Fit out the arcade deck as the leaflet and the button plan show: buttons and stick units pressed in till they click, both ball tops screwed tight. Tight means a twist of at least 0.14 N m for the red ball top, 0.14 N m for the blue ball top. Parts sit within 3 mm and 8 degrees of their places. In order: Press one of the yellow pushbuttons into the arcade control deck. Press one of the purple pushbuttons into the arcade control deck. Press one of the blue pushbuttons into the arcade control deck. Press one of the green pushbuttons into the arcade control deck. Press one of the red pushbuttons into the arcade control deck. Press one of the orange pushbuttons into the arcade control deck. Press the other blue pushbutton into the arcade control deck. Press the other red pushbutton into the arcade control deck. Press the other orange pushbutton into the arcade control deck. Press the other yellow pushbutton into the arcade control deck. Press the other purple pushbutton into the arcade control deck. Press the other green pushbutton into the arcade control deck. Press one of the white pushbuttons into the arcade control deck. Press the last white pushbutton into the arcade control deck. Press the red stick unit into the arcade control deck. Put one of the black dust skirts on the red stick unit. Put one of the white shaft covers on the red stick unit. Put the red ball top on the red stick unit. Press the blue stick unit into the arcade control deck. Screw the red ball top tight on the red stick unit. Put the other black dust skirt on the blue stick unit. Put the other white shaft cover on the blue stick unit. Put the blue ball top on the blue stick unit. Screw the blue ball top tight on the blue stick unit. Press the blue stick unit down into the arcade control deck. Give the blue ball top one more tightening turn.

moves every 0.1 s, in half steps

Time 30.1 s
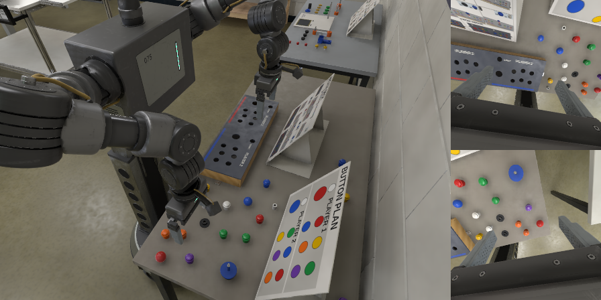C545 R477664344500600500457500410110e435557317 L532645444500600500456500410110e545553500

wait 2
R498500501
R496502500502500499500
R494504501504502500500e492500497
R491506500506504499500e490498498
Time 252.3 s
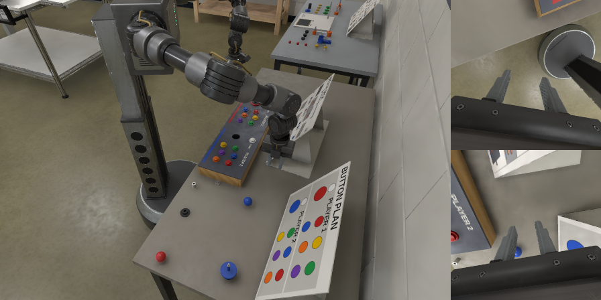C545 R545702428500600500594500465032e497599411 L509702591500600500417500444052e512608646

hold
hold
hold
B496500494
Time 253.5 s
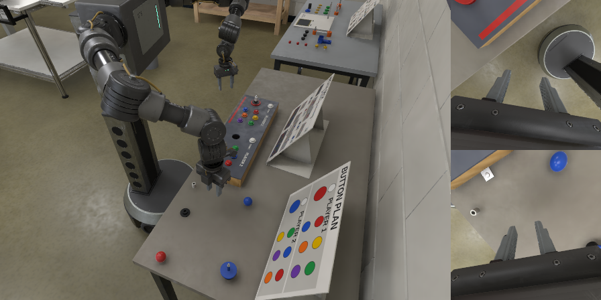C545 R481702396500600500579500439032e436599394 L495702563500600500405500470052e513608617

B454504416
B454504418
B456504420
B458504425
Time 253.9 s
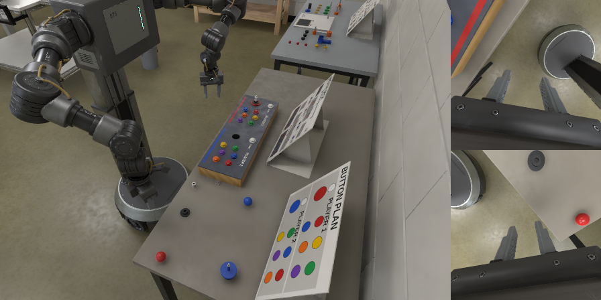C545 R426702384500600500562500422032e382599393 L478702543500600500400500493052e509608592

B462504433
B466503443
R503500501 L501500502 B472502455
B479502467
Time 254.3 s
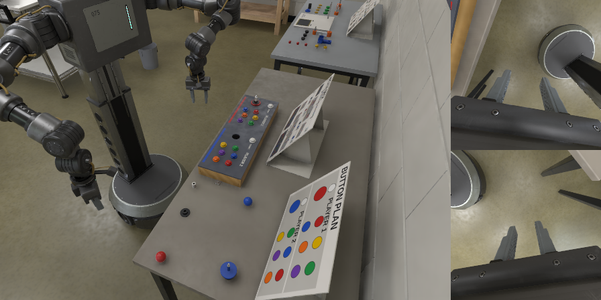C545 R387702385500600500549500413032e342599401 L464702534500600500400500509052e502608575

R509500500 L505502502 B486502477
B494501489
R509502500 L505502502 B502501495
R506502499 B511501491
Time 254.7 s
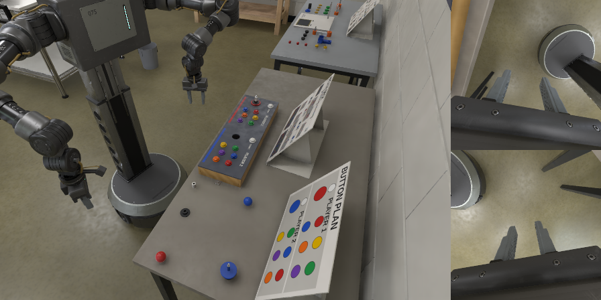C545 R381702385500600500546500411032e333599404 L462702532500600500401500512052e500608571

B521501482
R500502496 B530500472
L501502493 B539500462
R498504495 B547499455
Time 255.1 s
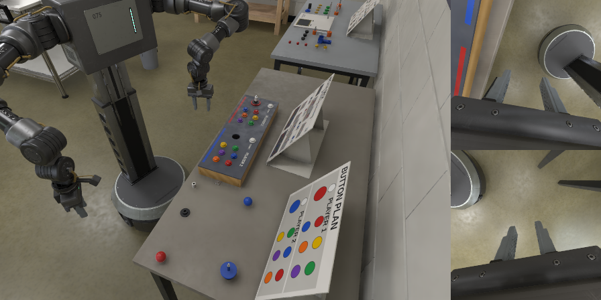C545 R379702375500600500540500408032e333599398 L470702516500600500402500519052e509608555

B554498451
R499502498 B560497446
B565497443
B568496440
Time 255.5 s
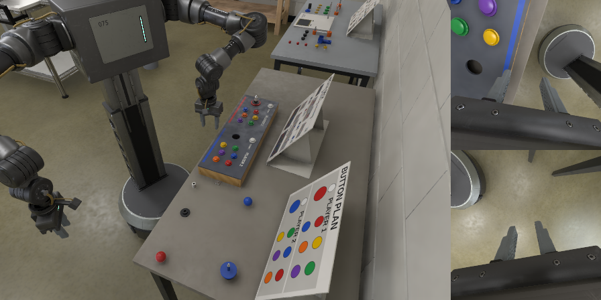C545 R370702357500600500526500403032e328599387 L481702483500600500406500533052e525608518

B571496437
B573495438
L497498499 B573495439
B572495439
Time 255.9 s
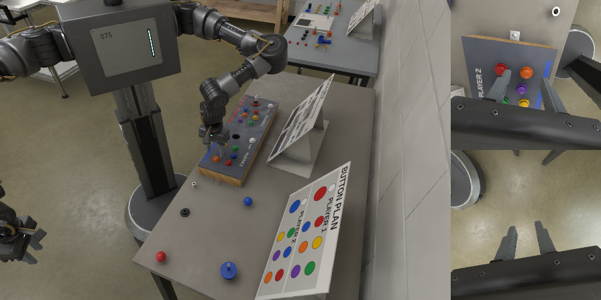C545 R356702337500600500508500400032e320599374 L487702441500600500413500549052e537608468

B569496444
B565496448
B559496452
B553497457
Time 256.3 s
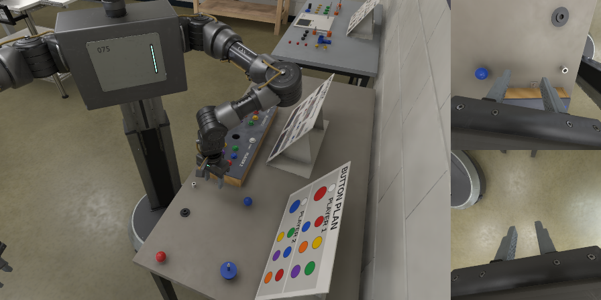C545 R341702321500600501493501400032e311599363 L487702404500600500422500562052e540608423

B546497465
B538498472
R502496504 B529498479
B518499488
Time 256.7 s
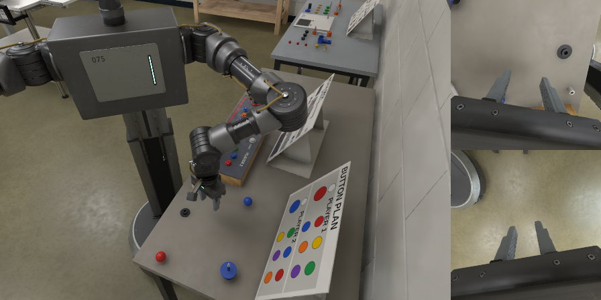C545 R333702313500600501485501401032e305599357 L484702384500600500427500568052e538608395

R504496505498498501500 L502498505 B509499494
R502496505 L501498508
hold
hold
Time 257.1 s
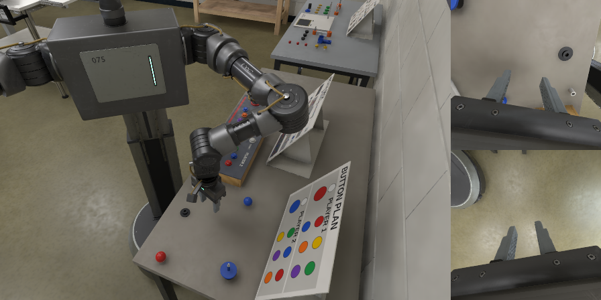C545 R333702313500600500486500401032e305599356 L484702384500600500427500568052e538608392

hold
hold
hold
hold
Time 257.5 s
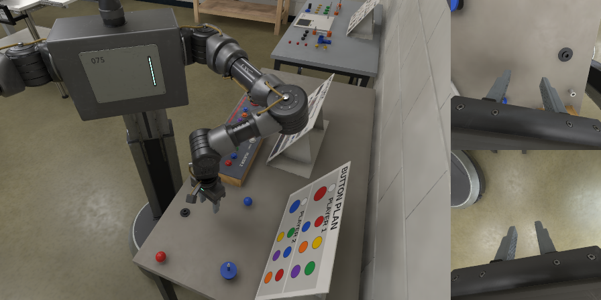C545 R332702313500600500486500401032e305599356 L484702383500600500427500568052e538608392

hold
R497498517 L487500490500494500500 B500500500
R490500533 L472500475500486500500
R484500553 L449500455500482500500e443480460
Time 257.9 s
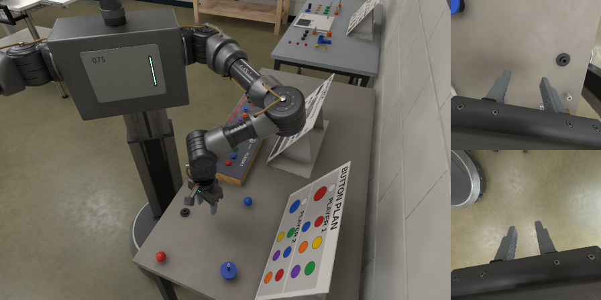C545 R332702317500600500486500401032e303598358 L481702381500600500423500564052e536608390

R479500562 L433502442500480500500e424480453
R483500560e455504536 L421502430500482500500e413490451
R487500545e462512528 L415506428500482500500e409508457
R494502525 L416510426500482500500e409510462
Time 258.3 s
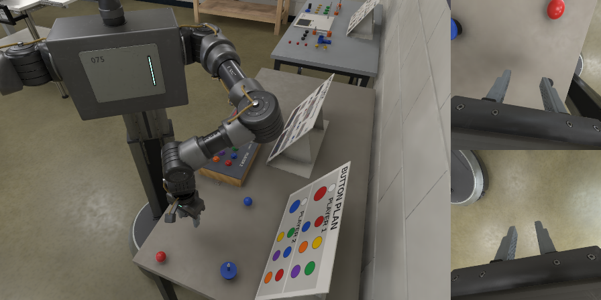C545 R328702327500600499486499401032e294599364 L466703368500600501416500555052e521606382

L418514425498480501500
R501500502 L419520427498480501500
L421528430498482501500
L428536438498482501500
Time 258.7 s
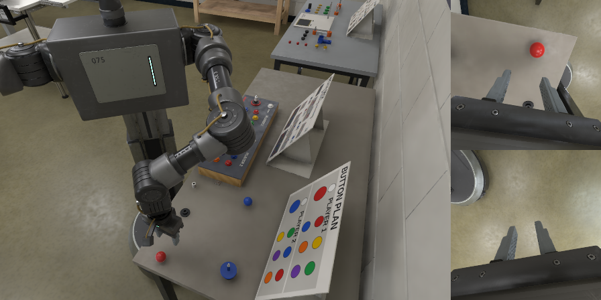C545 R329702327500600500486500401032e293600365 L451707354500600500410500543052e502610376

L442544449498482501500
L463546466500486500500
L484540483500490500500
L498524495497494499500
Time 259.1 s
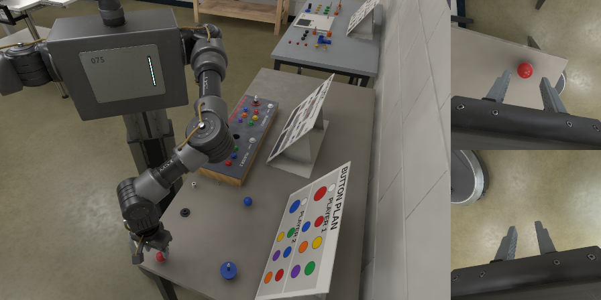C545 R328702327500600500486500401032e293600365 L444715348500600501406500535052e490617376

L500510500
hold
L501500502500500500500
hold
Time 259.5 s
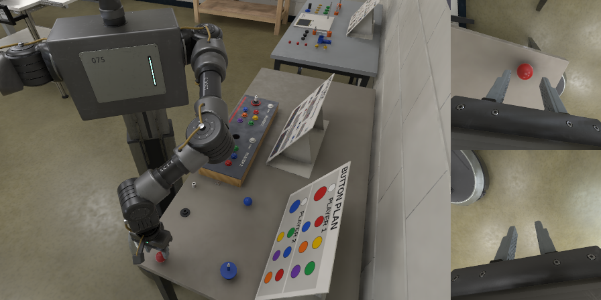C545 R328702327500600500486500401032e293600365 L444716348500600500406500535052e490618376

L503510501
L503526503
L504540505
L502540504
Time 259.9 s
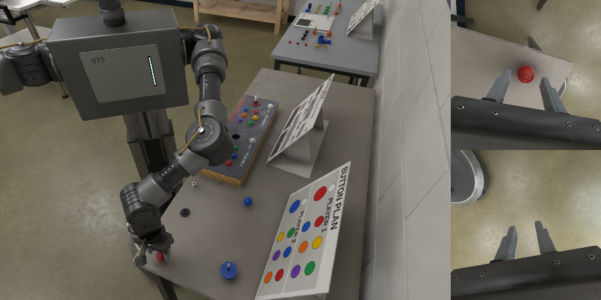C545 R328702327500600500486500401032e293600365 L445721348500600500406500535052e489621376

R500500500 L501534502
L501526502
L500518500
hold
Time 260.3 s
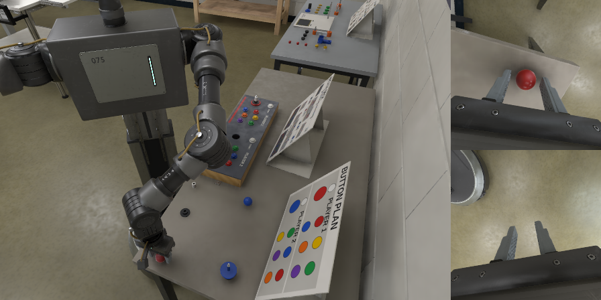C545 R328702327500600500486500401032e293600365 L445726349500600500406500535052e488625377

L500504500
hold
L500500500500500500460
L500500500500500500460
L500500500500500500460
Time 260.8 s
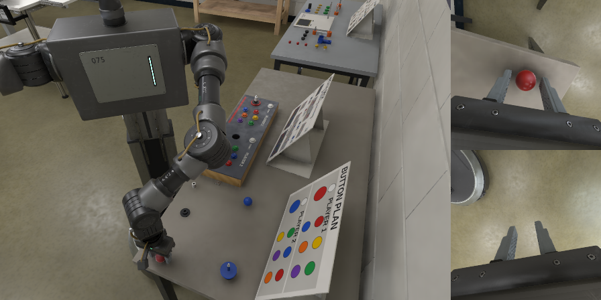C545 R328702327500600500486500401032e293600365 L445726348500600500406500535044e488625377

L501500502500500500460
L501498502500500500490
L500498500500500500490
L500500500500500500490
L500500500
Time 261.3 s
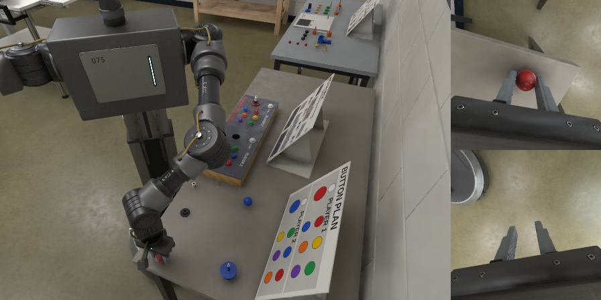C545 R328702327500600500486500401032e293600365 L445726349500600500406500535033e488625377

hold
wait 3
L503482501500490500500
L510462502500480500500
L535444504500476500500
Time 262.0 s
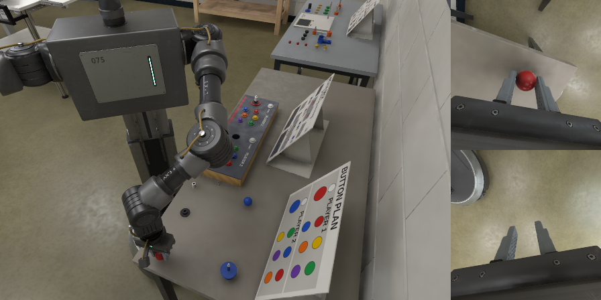C545 R328702327500600500486500401032e293600365 L446722349500600500404500527033e490624377

L563438509500474500500
L588440511501474502500
L602446513501474502500e606462516
L609456515503474501500e605464523
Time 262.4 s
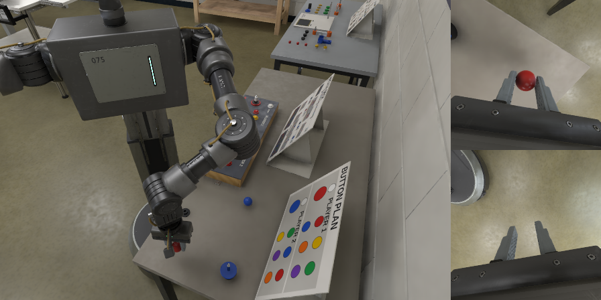C545 R329702327500600500486500401032e293600365 L462711351500600500401500510033e507617379

L609462515502474499500e598468529
L605468515502474499500e594476535
L600470512500474500500e586478536
L586476512500474500500
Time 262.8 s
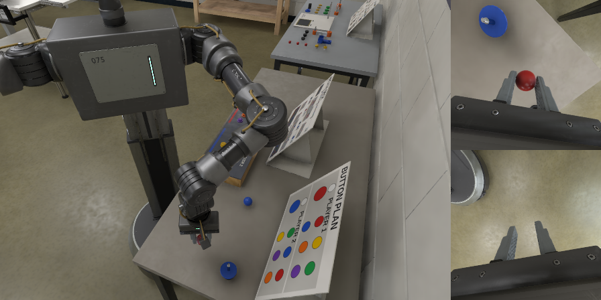C545 R328702327500600500486500401032e293600365 L482704353500600500400500493033e525612385

L572482509500476500500
L552486508500480500500
L537490505500484500500
L519494503
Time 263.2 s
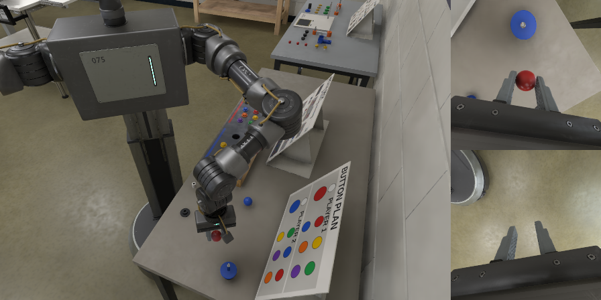C545 R329702327500600500486500401032e293600365 L491702355499600500402499480033e534610390

hold
hold
hold
hold
B499500504
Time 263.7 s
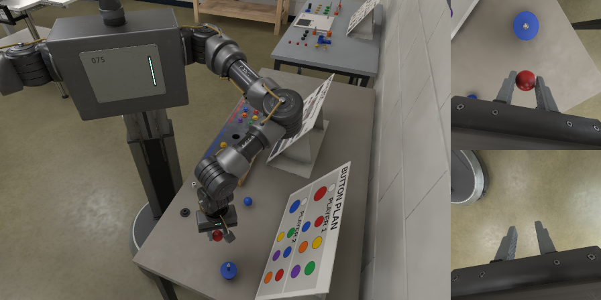C545 R328702327500600500486500401032e293600365 L492702354500600500402500480033e535610390

B497500512
L501500502 B495500521
R503498501 B493500529
L504500505 B491500537
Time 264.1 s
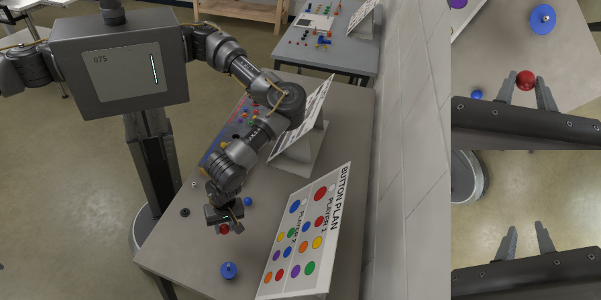C545 R337702324500600500492500400032e298600360 L498702362500600500404500474033e538610398

R504498500 B489500546
B487499553
L501500502500498500500 B485499559
B484499565
